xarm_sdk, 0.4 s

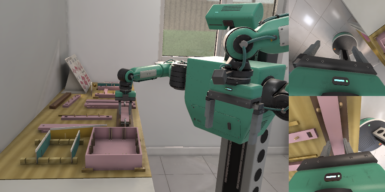R 189 -547 52, 1 0 -100, -83 56 -1, 42. L 433 251 275, 0 0 -100, 0 -100 0, 110. Base. Camera 964 573 506, -61 -75 -25, -78 62 4
right.set_servo_cartesian([188.8, -547.1, 52.1, -179.4, 0.2, -124.0])
right.set_gripper_position(323)
left.set_servo_cartesian([433.2, 251.5, 274.5, 180.0, 0.1, 0.1])
left.set_gripper_position(850)
base.move(0.0, 0.0, 0.0)

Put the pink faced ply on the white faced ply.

right.set_servo_cartesian([189.1, -547.5, 48.5, -179.4, 0.1, -124.0])
right.set_gripper_position(308)
left.set_servo_cartesian([433.4, 251.4, 274.6, 180.0, 0.0, 0.1])
base.move(-0.1, -0.1, 0.0)
